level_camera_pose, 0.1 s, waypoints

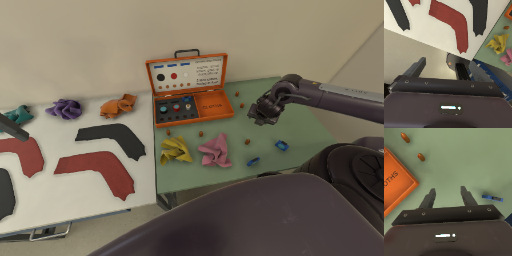R 311 538 436, 23 87 44, 88 0 -47, 62. L -415 263 142, 1 100 0, 89 0 45, 110. Base. Head -26 54. Camera 640, 0 81 58, 100 0 0
R578635359523587544588500453062 L396566285501600500589500545110 B500500500 E500500

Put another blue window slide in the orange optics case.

R596637344532587538577500436066 L396566285501600500589500546110 E502499
